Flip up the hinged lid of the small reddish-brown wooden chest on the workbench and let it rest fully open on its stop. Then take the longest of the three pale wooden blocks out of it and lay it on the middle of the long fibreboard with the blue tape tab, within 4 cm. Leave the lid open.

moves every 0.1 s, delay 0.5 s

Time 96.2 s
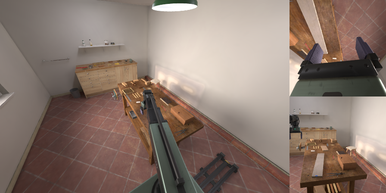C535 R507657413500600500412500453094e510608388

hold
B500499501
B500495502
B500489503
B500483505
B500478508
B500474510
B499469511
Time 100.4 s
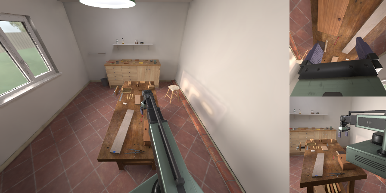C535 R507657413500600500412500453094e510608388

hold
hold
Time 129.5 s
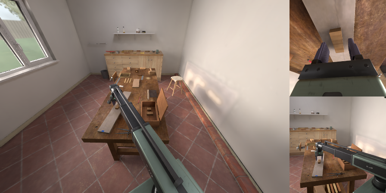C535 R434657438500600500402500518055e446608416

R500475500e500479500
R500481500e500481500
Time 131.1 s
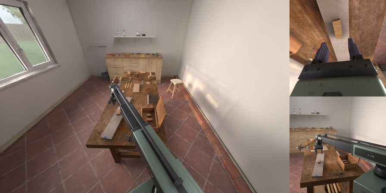C535 R434657438500600500402500518055e446608416

hold
hold
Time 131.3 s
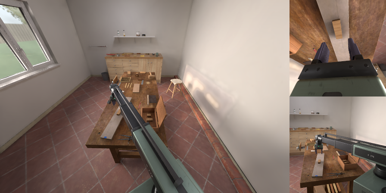C535 R434657438500600500402500518055e446608416

done
